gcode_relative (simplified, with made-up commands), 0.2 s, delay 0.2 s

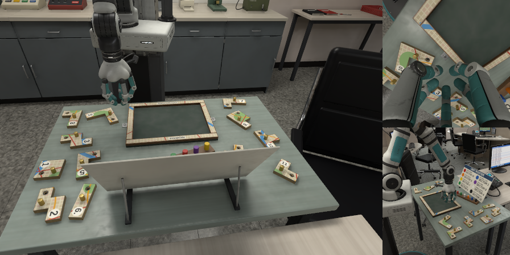R 431 81 127, -1 0 -100, 99 11 -1, 30, tips 0 -23 147, 21 -7 146, 14 18 147, -14 18 147, -21 -7 146. Base. Camera 1134 364 568, -79 -2 -62, -6 100 4

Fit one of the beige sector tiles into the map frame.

G91 G1 X-11.1 Y-14.4 Z-12.3 A0.1 B0.1 C-15.1 S30.4
